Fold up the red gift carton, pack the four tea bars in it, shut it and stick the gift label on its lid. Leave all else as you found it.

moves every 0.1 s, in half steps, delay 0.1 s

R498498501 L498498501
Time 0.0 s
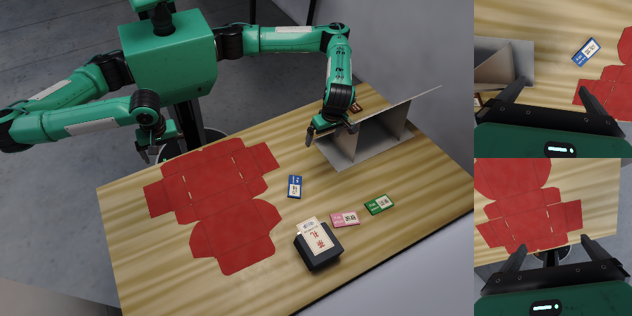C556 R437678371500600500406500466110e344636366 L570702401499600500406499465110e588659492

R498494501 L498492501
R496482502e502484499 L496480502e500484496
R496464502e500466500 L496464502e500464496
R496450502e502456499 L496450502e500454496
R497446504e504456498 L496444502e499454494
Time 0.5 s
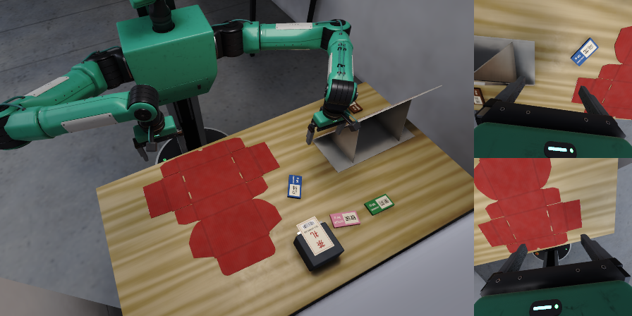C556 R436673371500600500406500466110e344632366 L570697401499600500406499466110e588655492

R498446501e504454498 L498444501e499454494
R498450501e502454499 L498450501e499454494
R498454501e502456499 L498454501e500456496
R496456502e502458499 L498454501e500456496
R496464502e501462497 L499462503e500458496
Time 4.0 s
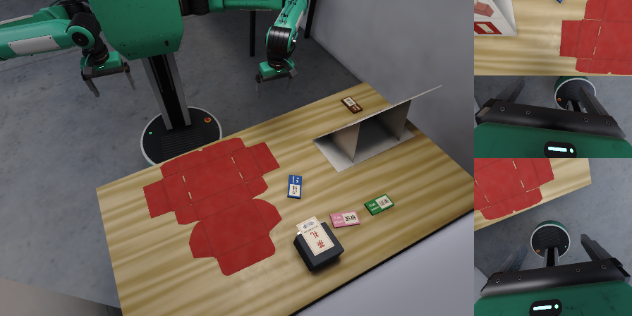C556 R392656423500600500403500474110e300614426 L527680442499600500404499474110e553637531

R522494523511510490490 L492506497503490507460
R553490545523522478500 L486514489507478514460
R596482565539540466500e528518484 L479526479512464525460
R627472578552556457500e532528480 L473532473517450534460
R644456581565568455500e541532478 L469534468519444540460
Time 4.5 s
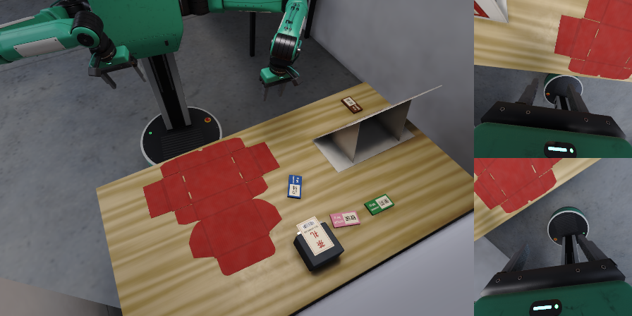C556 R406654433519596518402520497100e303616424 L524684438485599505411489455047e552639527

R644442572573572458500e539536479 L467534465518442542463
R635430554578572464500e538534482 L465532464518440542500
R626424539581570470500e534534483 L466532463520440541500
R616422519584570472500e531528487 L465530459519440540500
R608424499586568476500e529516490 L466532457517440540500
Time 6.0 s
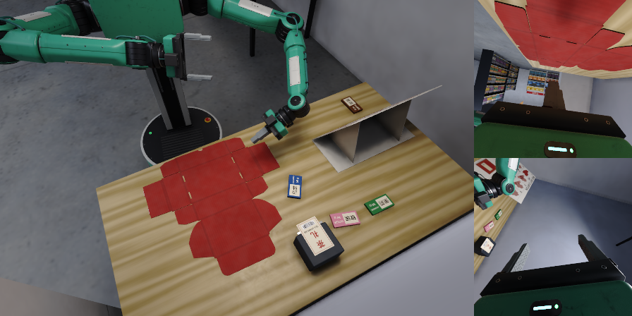C556 R477623414598500481506405531100e330607422 L506713409420547462543500410000e548664520

R483580392586568480500
R472598400583570479500e544542485
R456616410581574479500e543556483 L499498503
R444628421576578479500e543566483
R432640438572582478500e543580483
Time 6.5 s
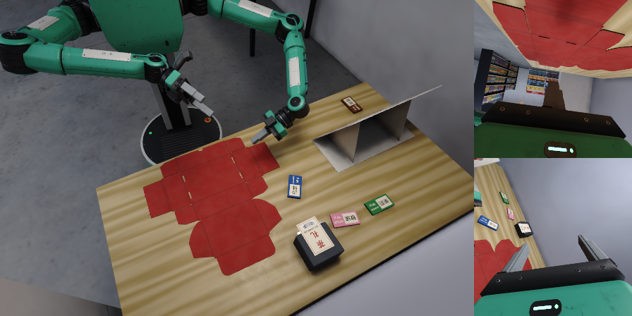C556 R471647387572519433484411457100e340614420 L506713409420547462543500410000e548664521

R425648456567584478500e542588486
R442656486565574477500e547600491
R469660513565562473500e542612495
R495662536565554469500e541620502
R510660548563548465500e538622510
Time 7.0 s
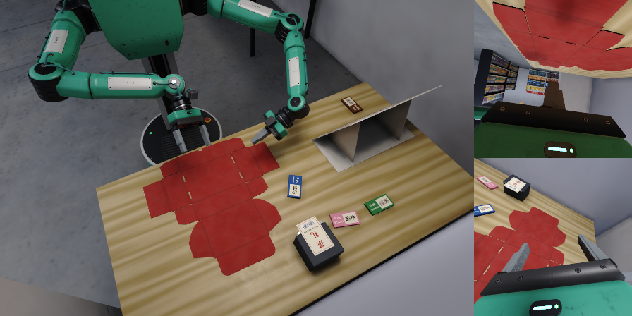C556 R460687381531556423434455440100e350638417 L506713409420547462543500410000e548664521

R517650554558544468500e539614517
R516628552551542473500e533602522
R511596541540534481500e523576520
R505562529525522488500
R500528513513510494500
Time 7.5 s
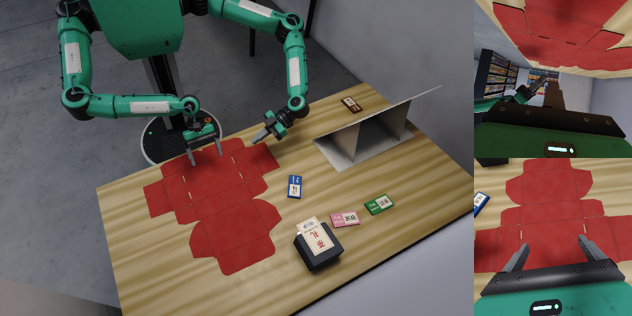C556 R464721393523580445409497458100e358665421 L506713409420547462543500410000e548664521

R499508507
R499498503500500500500
hold
hold
hold
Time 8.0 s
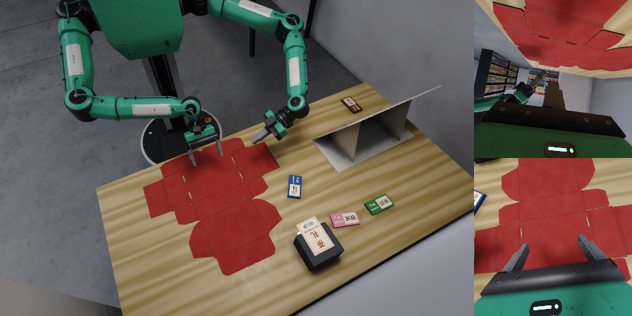C556 R464723394522582447408500461100e359668422 L506713409420547462543500410000e548664521

R496496500 L495496503
R494494501 L495494503
hold
hold
hold
R500540500
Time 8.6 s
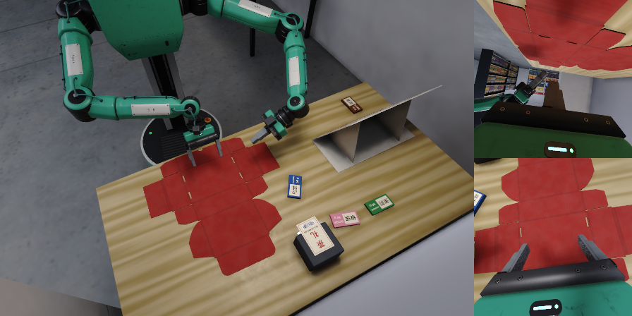C556 R463723394522582447408500461100e358668421 L506713409420547462543500410000e548664521

R499580498
R499596498e513548518
R499582498e512538516
R497560499e509530514
R496540502e510522511
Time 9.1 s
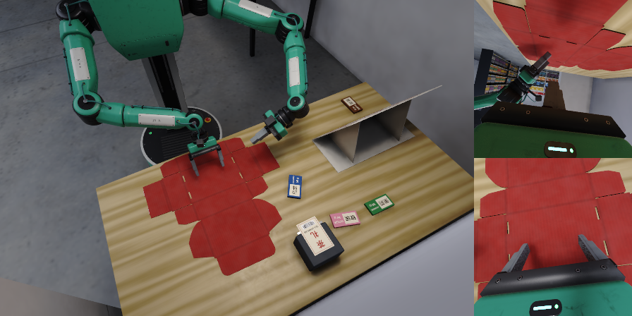C556 R464742393522582447408500461100e360676425 L506713409420547462543500410000e548664521

R498518501
hold
hold
hold
R496510502
R496512502
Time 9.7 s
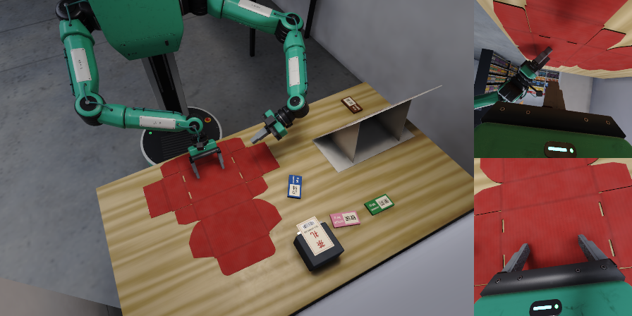C556 R464745393523582447408501461100e360679426 L506713409420547462543500410000e548664521

R492514506501500502500
R484514512
R472514520
R460514528
R455514531504498503500
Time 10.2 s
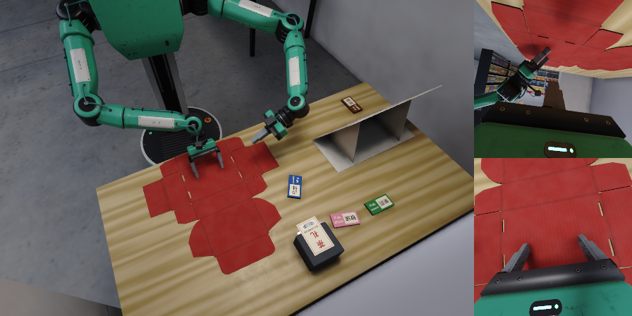C556 R462745395524581446408501461100e358679425 L506713409420547462543500410000e548664521

R456514533
R458516532504498505500
R458516532e471502496
R456516533
R453516532504498503500
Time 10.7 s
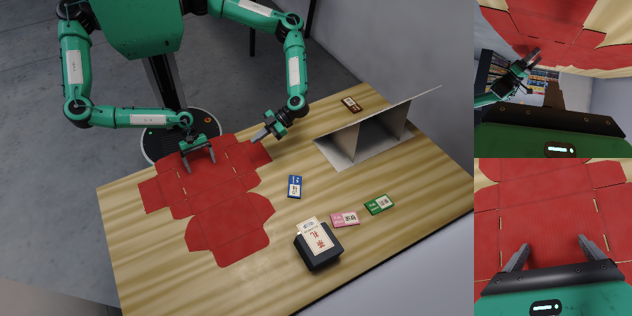C556 R453745401525581446409501459100e349680424 L506713409420547462543500410000e548664521

R453516532
R453516532
R456516533504498505500
R456516533e471502501
R454516533e471502501
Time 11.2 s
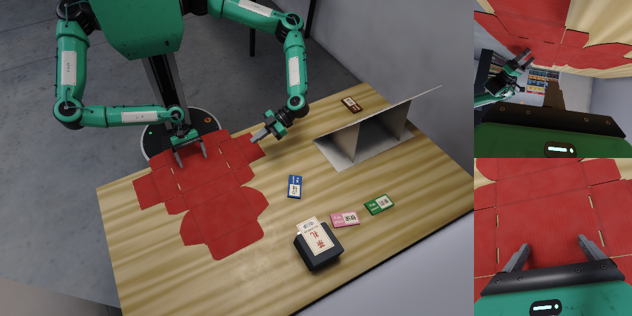C556 R444745408526580446409501457100e340681423 L506713409420547462543500410000e548664521

R454516533e471504501
R457516530504498505500
R462516527
R468518522
R475516517
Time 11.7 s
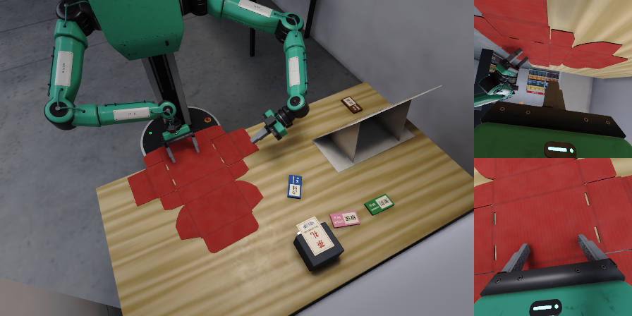C556 R435745414527580447410501456100e332681423 L506713409420547462543500410000e548664521

R483516511
hold
hold
R486516518504502505500 L497516488498500505500e488528484
R483514533504504505500 L497534475496500511500e475554472
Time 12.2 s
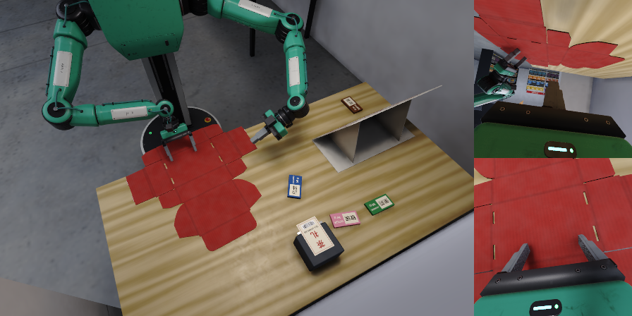C556 R433745416527580447410501456100e331681423 L506713409420547462543500410000e548664521

R480514541504504505500 L497546470495502513500e466566463
R483514542504504503500 L499544470494500514500e464562462
R483512542504506503500 L497542470494500514500e458564460
R486510540 L497542470493500512500e453564458
R492506524501502502500 L497542470493500512500e448562452
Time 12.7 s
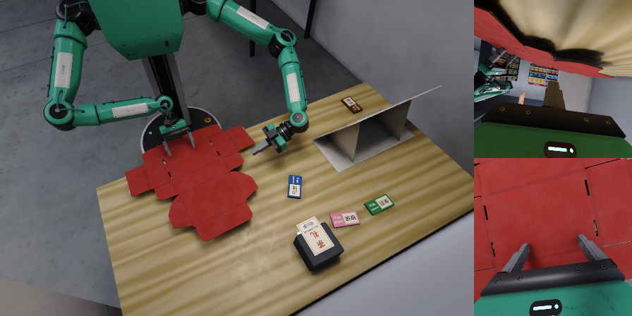C556 R430746424524582447408501460100e330684424 L506723402415535461542500409000e541679513

R495510509 L499542471494500514500e441556447
R496514502 L497542470494500514500e435550438
R497512499 L496540473495500512500e435538436
L495524485497500508500e453522454
L498508496499500503500e478508477
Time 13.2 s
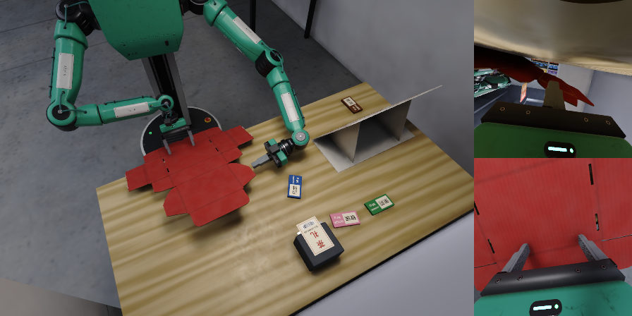C556 R429749426523582447408501461100e331686425 L507735394411522460542500409000e526693500

L499498503
hold
hold
hold
L469500486
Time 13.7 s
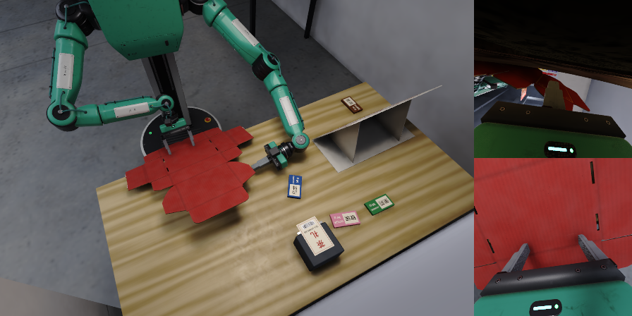C556 R429749426523582448408501461100e331686425 L507736393411521459541500409000e525694498

L439502472500498500500
L422502462
R497496499 L427502464
R497480499 L427502464499498498500
R500464496498500501500 L433502468
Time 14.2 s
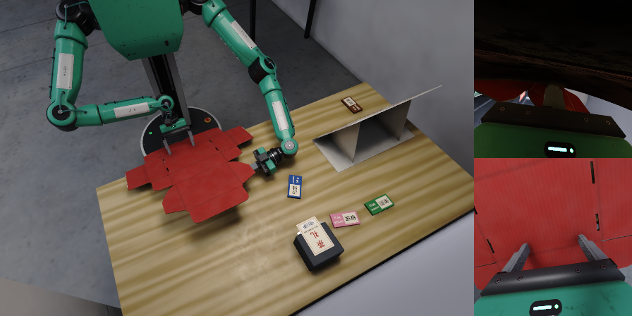C556 R429749426523582448408501461100e331686425 L493737386411521459542500409000e520696494

R513456485493498499500e510476488 L455500480500498500500
R527460473489496496500e516474488
R542470458486492494500e520478490
R547482450486492494500e522488496
R536504456488494495500e518500500
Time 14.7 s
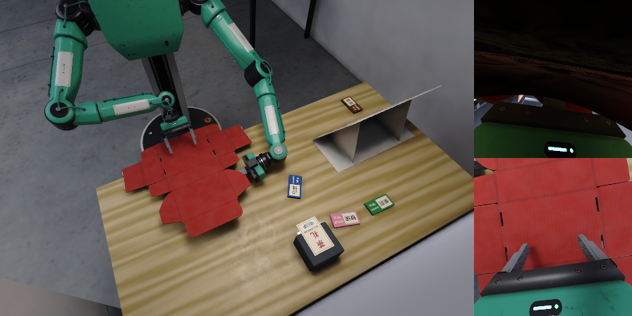C556 R435740421527578443409500458100e334680423 L484738381412521458543500410000e516698492

R523524469491496495500e513512505
R510534484e508518507
R504530494e505516506 L496496502
R497520499
hold
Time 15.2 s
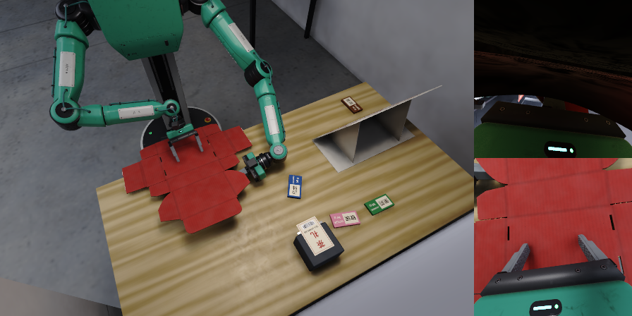C556 R441744413531573439411500455100e337682423 L484738381412521458543500410000e516698492

hold
R496514502501498502500 L500496504500498500500e506496504
R497514504501496502500 L502496508500496500500
R495514504501494502500 L504498513500496500500
R495514504503492501500 L500494513500496500500
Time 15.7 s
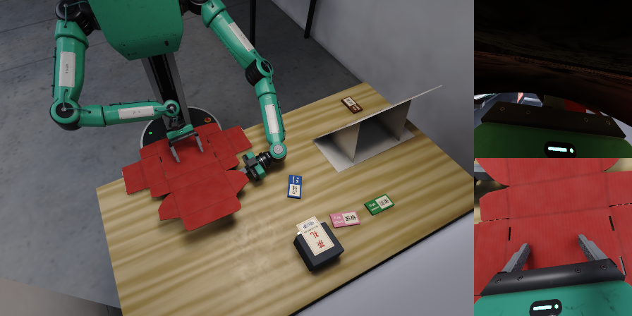C556 R441744413532572439411500454100e337682423 L485738381412521456545500410000e517698493

L480472514500500500500
L459448516500506500500
L449438523500508500500
R496514502 L450438531500508500500
L458444542e536486538
